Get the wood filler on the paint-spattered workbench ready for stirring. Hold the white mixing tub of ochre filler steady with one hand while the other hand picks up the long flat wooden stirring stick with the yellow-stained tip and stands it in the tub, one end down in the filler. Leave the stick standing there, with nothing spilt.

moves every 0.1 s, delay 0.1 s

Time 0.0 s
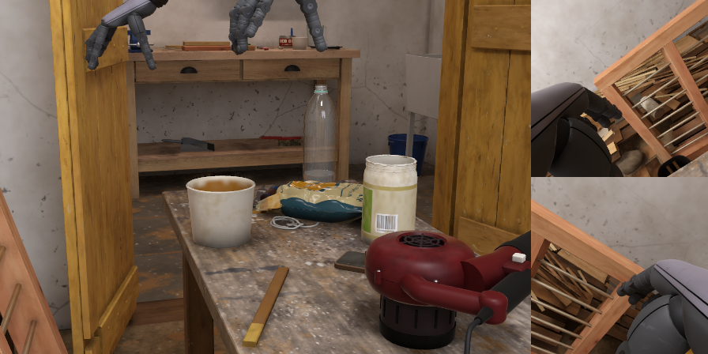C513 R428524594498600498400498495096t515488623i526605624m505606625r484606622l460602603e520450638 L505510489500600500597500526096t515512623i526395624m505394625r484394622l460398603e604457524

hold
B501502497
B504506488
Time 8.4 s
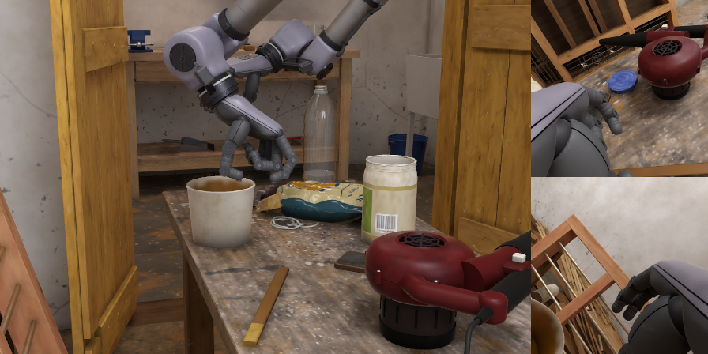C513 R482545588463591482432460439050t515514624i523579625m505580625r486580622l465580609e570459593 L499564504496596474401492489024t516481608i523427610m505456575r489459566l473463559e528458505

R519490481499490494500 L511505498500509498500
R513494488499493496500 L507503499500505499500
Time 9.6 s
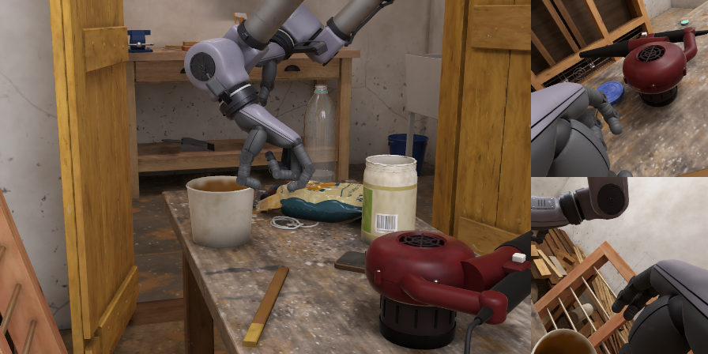C513 R490543580473593476438464431050t515514624i523579625m505580625r486580622l465580609e574458591 L503568503495597475400495501024t516481608i523427610m505456575r489459566l473463559e529459508

R500521500e499520501 L500521500e498521500
R500526500e497522502 L500526500e495522501
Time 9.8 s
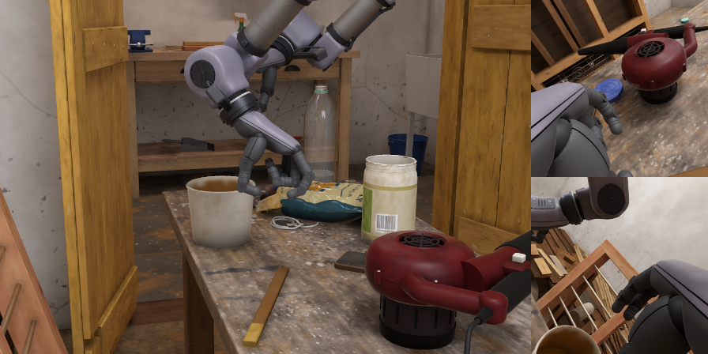C513 R490547580473593476438464431050t515514624i523579625m505580625r486580622l465580609e574462591 L503571503495597475400495501024t516481608i523427610m505456575r489459566l473463559e528463508

R500524501e498522502 L500524500e496522501
R500523501e499522501 L500523500e498522500
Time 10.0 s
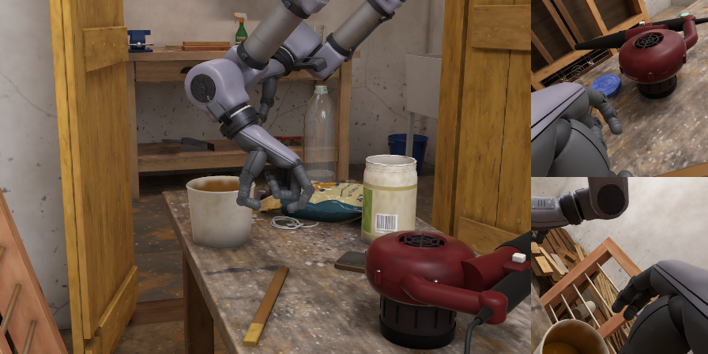C513 R490553580473593476438464431050t515514624i523579625m505580625r486580622l465580609e573467592 L503578503495597475400495501024t516481608i523427610m505456575r489459566l473463559e527467508

R500520500e501521500 L501520499e500521499
R500521499e500521500 L500521500e500521500
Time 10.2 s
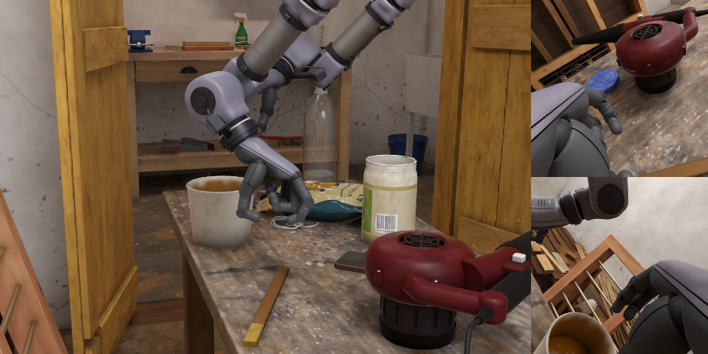C513 R490558580473593476438464431050t515514624i523579625m505580625r486580622l465580609e573471592 L503582503495597475400495501024t516481608i523427610m505456575r489459566l473463559e527472508

R500520500e500520500 L500520500e500521500
R501520500e501521500 L500520500e500521500
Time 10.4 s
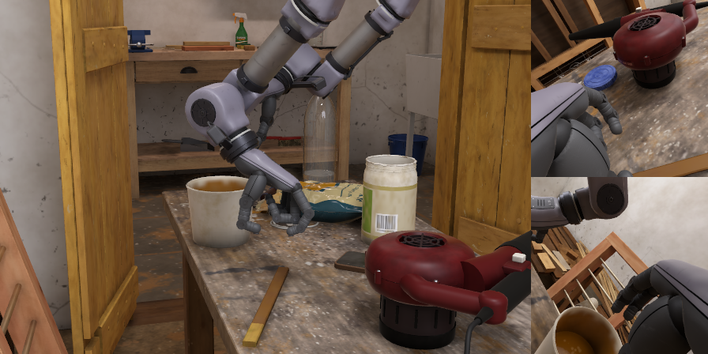C513 R490561580473593476438464431050t515514624i523579625m505580625r486580622l465580609e573476592 L503586503495597475400495501024t516481608i523427610m505456575r489459566l473463559e527476508

R500519500e501521499 L501519500e501521499
R500516500e503520498 L500515500e504520498
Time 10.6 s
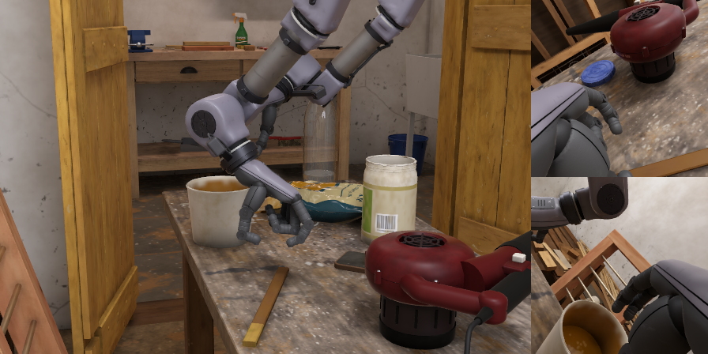C513 R490565580473593476438464431050t515514624i523579625m505580625r486580622l465580609e573480592 L503590503495597475400495501024t516481608i523427610m505456575r489459566l473463559e528481508

R500509500e503514498 L500509500e505514498
hold
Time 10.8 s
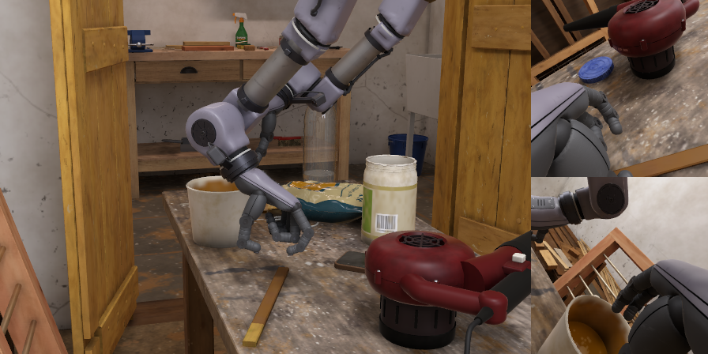C513 R490568580473593476438464431050t515514624i523579625m505580625r486580622l465580609e574483591 L503592503495597475400495501024t516481608i523427610m505456575r489459566l473463559e529484507

hold
hold
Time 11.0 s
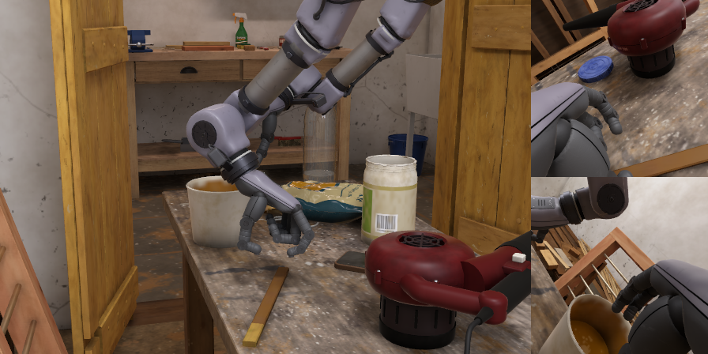C513 R490567580473593476438464431050t515514624i523579625m505580625r486580622l465580609e574483591 L503592503495597475400495501024t516481608i523427610m505456575r489459566l473463559e529484507

hold
R501506498t500501500i500499500m500499500r500499500l500499500 L501506500t500499500i500501500
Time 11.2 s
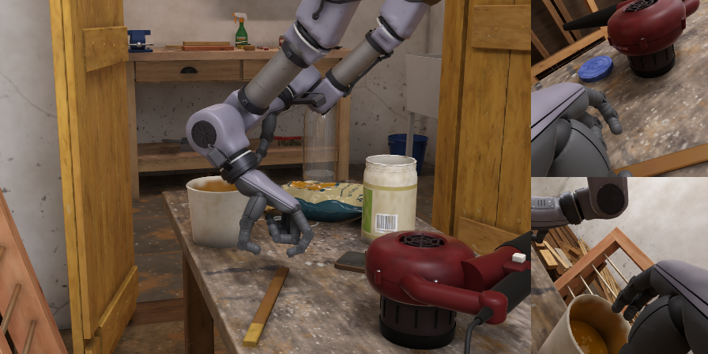C513 R490568580473593476438464431050t515514624i523579625m505580625r486580622l465580609e574483591 L503592503495597475400495501024t516481608i523427610m505456575r489459566l473463559e529484508

R501513497t500504500i500496500m500496500r500496500l501496500 L501513500500499499500t500496500i500504500
R501522498t500505500i500495500m500495500r500495500l501495500 L501521500t500498500i500502500m500500499
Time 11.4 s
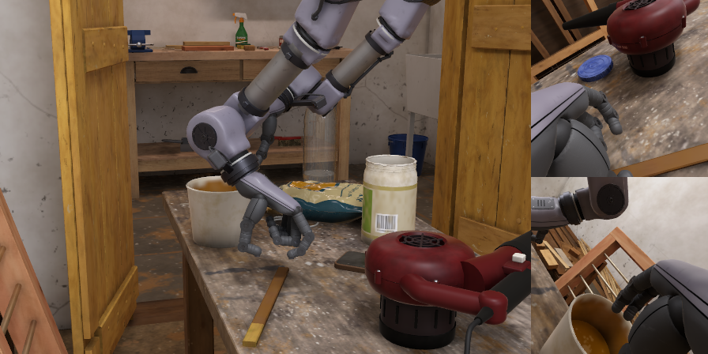C513 R490571579473593476438464431045t515516624i523576625m505577625r487577622l466577609e573484592 L504596503496597474400496500021t516479608i523429610m505456575r489459566l473463559e527485508

R500528499t500505500i500495500m500495500r500495500l501495500 L500526500t500495499i500504498m500500497r500500498l500499498
R501528500t500504500i500495500m500495500r500495500l501495500 L500525500t500499500i500501500m500500499r500501500l500499500
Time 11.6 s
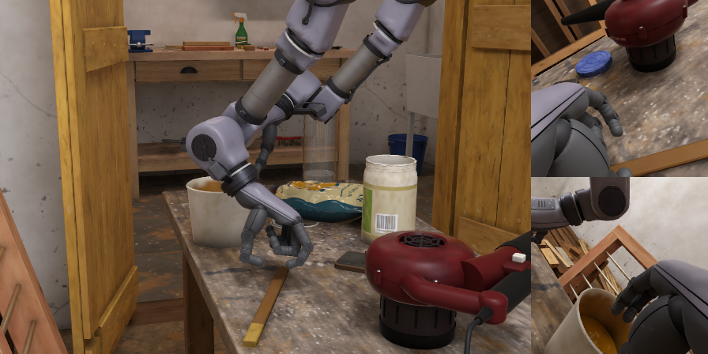C513 R490576579473593476438464431040t515519624i523574625m505575625r487575622l466575609e569485594 L504600503496597474400496500019t516478608i523430609m505456574r489459566l473462559e521486511

R500523500t500504500i500495500m500495500r500495500l501495500 L500519500i500501500l500500501
R500517500t499504500i500495500m500495500r500495500l501495500 L500515500t500499500i500503500m500500499r500500499l500501500
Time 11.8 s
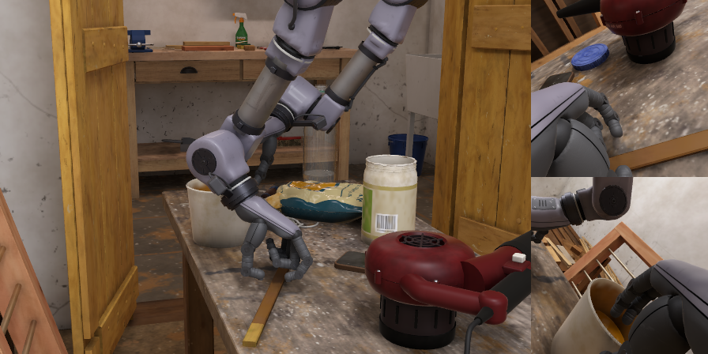C513 R490581579473593476438464431035t516521624i523571625m505572625r487572622l467571609e565486596 L504604503496597474400496500018t516477608i523431609m505456573r489460566l473462559e515487514

R500511500t499504500i500495500m500495500r500495500l501495500 L501512501t500499500i500500501m500500501r500499500l500500501
Rt500504500i500495500m500495500r500495500l501495500 L500508501t500498500i500502500m500500501l500500499
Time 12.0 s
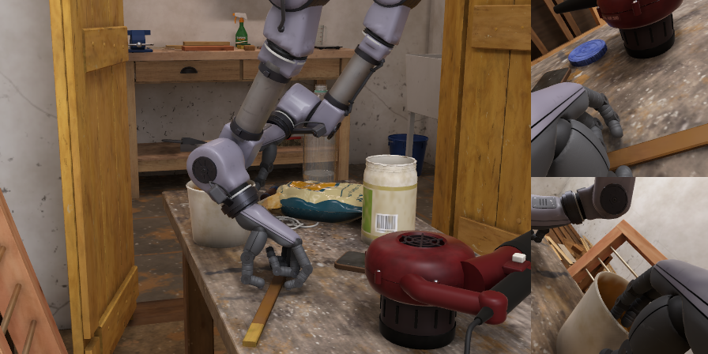C513 R490583579473593476438464431030t515523624i522568625m505569625r487569622l467568609e563486597 L504607503496597474400496500016t516476608i523432609m505456573r489460565l473463559e510487516

Rt500505500i500495500m500495500r500495500l501495500 L500505500t500501500i500499500r500500501l500500501
Rt500505500i499495500m500495500r500495500l501495500 Lt500501500i500499500
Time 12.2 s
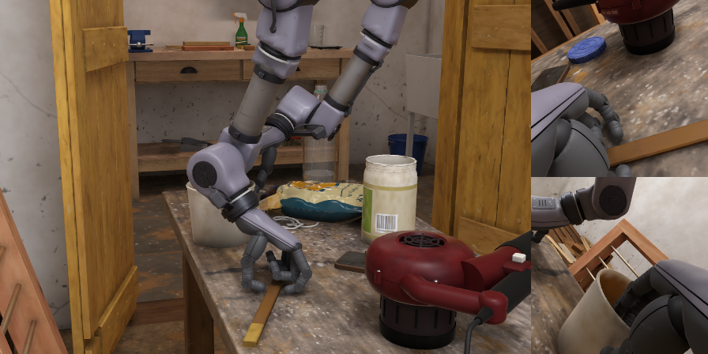C513 R490584579473593476438464431024t515526624i522565625m505565625r488565622l468565609e562486597 L504608503496597474400496500016t516476608i523433609m505456574r489459566l473462559e508487517

Rt500505500i499495500m500495500r500495500l501495500
Rt500505500i499494500m500495500r500494500l501495500
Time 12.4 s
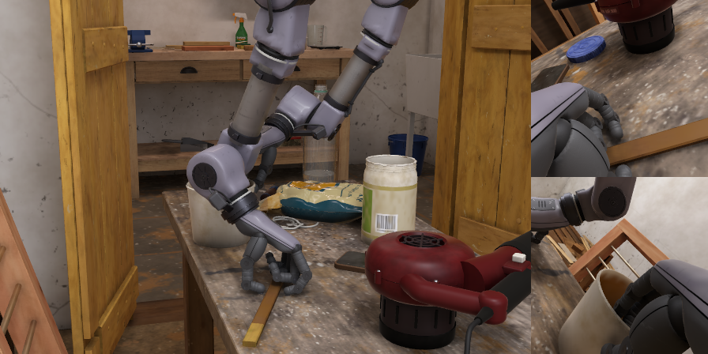C513 R490584579473593476438464431016t515530624i522561626m505561625r488561622l469562609e562486597 L504608503496597474400496500017t516476608i523432609m505456574r489460566l473463560e507487517

Rt500505500i499494500m500495500r500494500l500499500 Li500498501
Rt500505500i499494500m500495500r501494500l500501500
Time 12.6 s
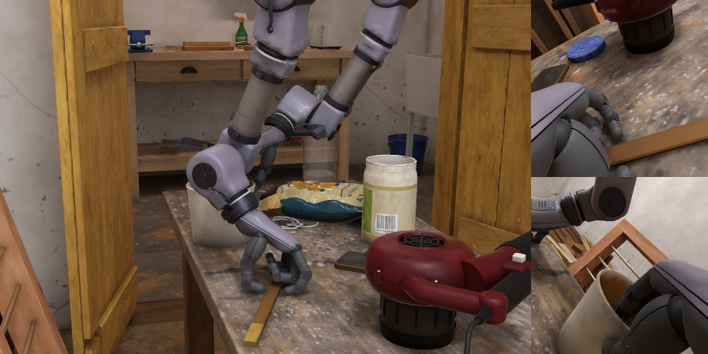C513 R490584579473593476438464431009t515533625i521557626m505558626r488557622l469562610e562486597 L504608503496597474400496500017t516476608i523432609m505456574r489460566l473463560e507487517

Rt500505500i499494500m500495500r501494500
Rt500505500i500495500m500495500r501494500
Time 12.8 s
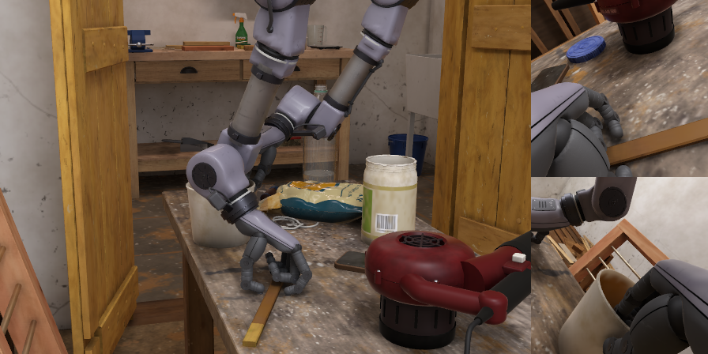C513 R490584579473593476438464431005t515535625i521554626m505556626r489555622l469563610e562486597 L504608503496597474400496500018t516477608i523432609m505456574r489460566l473463560e507487517

Rt500500499m500495500 Lt500498500i500501500
Rt501505498i500496498m500500499r500495499l500498500 Lt500495500i500504500
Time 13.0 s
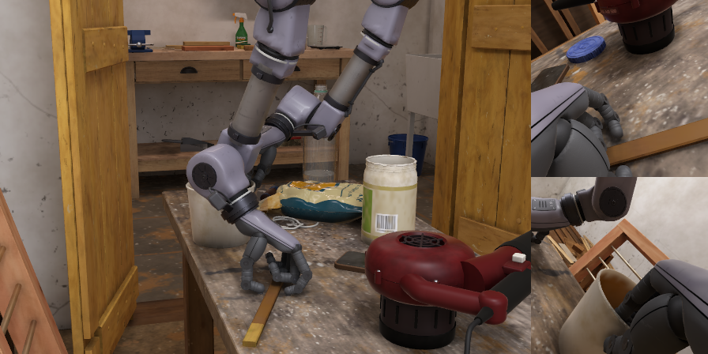C513 R490584579473593476438464431003t515535625i521553626m505553626r489552622l469563610e562486597 L504608503496597474400496500017t516476608i523431609m505456574r489460566l473463560e507487517

Rt501509497i500494497m500500499r500498499
Rt501512497m500500499r500498499 Li500504500
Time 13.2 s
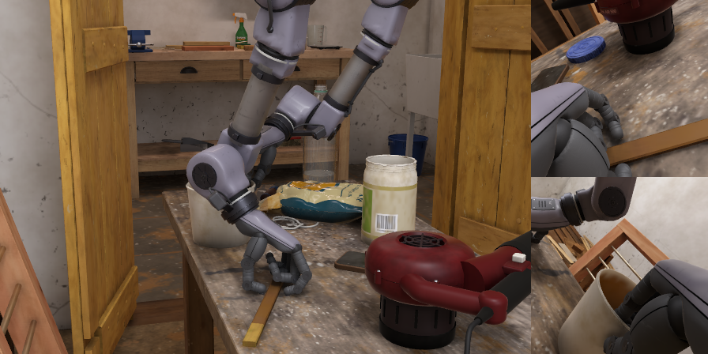C513 R490584579473593476438464430001t515536624i521551625m505553625r489551622l469562610e562486597 L504608503496597474400496500012t516472608i523435609m505456574r489460566l473463560e507487517

Rt501512496r500498499l500497499 Li500504500
Ri500495498 Lt500499500i500504500
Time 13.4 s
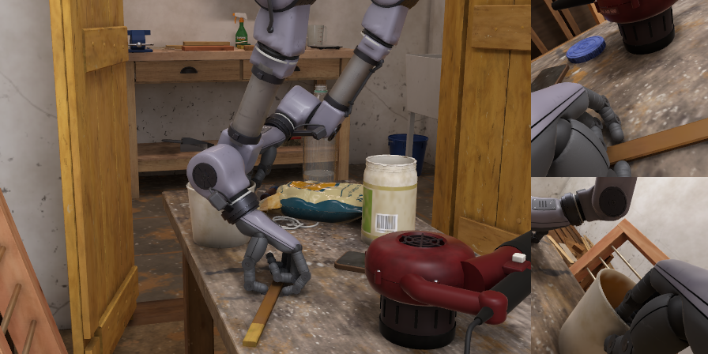C513 R491584579473593476438464430001t515537624i521552625m505552624r489551622l469562610e562486597 L504608503496597474400496500010t516472608i522437609m505456574r489460566l473463560e507487517

Lt500498500i500504500
Rt501510497l500499500 Lt500497500i500504500
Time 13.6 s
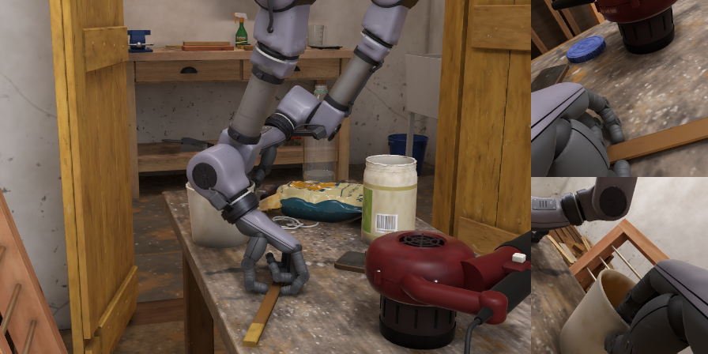C513 R491584579473593476438464430000t515537624i521552625m505552624r489551622l469561609e562486597 L504608503496597475400496500008t516471608i522439609m505456574r489460566l473463560e507487517

Lt500501500i500501500
Lt501492497i500507496m500500498r500500498l500500498
Rl500499500 Lt502485493i499514491m500500497r500500497
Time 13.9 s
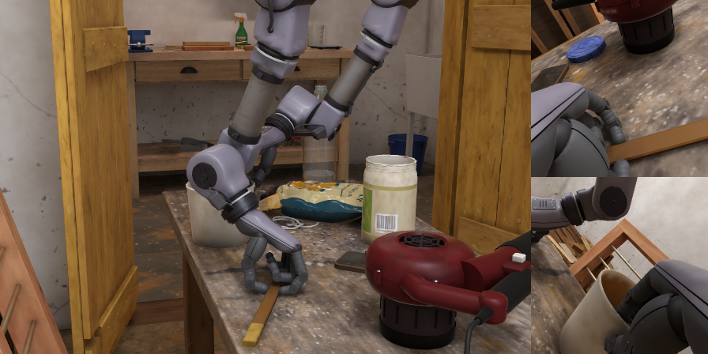C513 R491584579473593476438464430000t515537624i521552625m505552624r489551622l469561609e562486597 L504608503496597475400496500007t516470608i522441609m505456574r489460566l473462559e507487517

Lt503480491i499517489m500500497r500500497l500500497
Lt502484493i499514491m500500497r500500497
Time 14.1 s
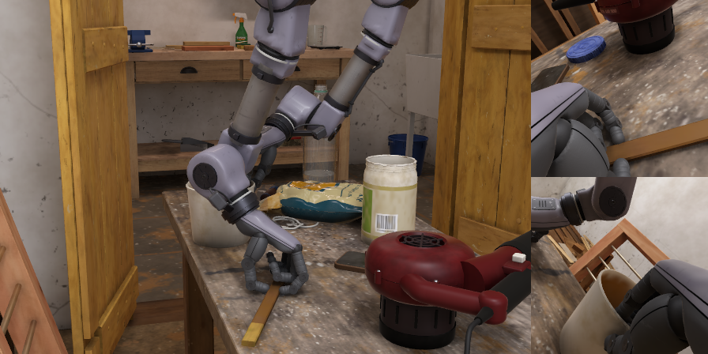C513 R491584579473593476438464430000t515537624i521552625m505552624r489551622l469561609e562486597 L504608503496597475400496500006t516469608i522441609m505456571r489460563l473462558e507487517

L500499500t501488495i499512494m500500497r500500497l500500498
L500496500500501501500t501491497i499509496m500500497r500500497l500500498
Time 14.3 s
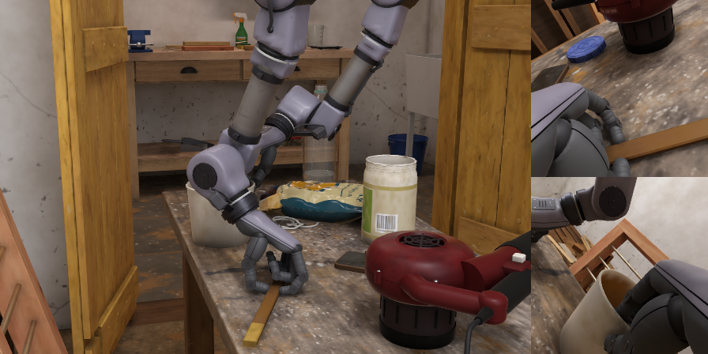C513 R491584579473593476438464430000t515537624i521552625m505552624r489551622l469561610e562486597 L504608503496597475400496500006t516469608i522440609m505456570r489460562l473462557e508487517

R500500500 L500492500m500500497r500500497l500500498
L501488500500500500500m500500497r500499497l500500498
